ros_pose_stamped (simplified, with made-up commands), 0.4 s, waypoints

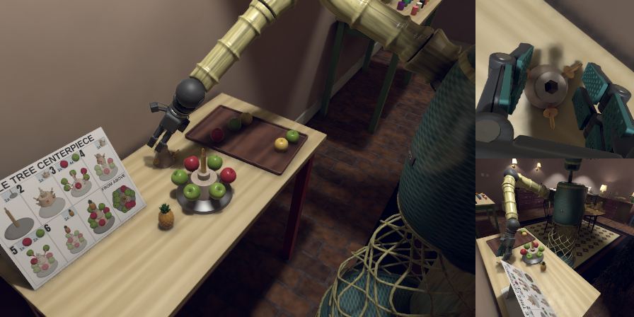R 942 -108 100, 52 -2 -86, -4 -100 0, 57. Camera 514 808 866, 13 -75 -65, -98 -20 3
pose: {position: {x: 0.9419, y: -0.1079, z: 0.1004}, orientation: {x: 0.963, y: -0.018, z: 0.268, w: 0.007}}
gripper: {position: 0.0565}

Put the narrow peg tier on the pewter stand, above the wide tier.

pose: {position: {x: 0.9469, y: -0.1081, z: 0.0776}, orientation: {x: 0.964, y: -0.017, z: 0.267, w: 0.010}}
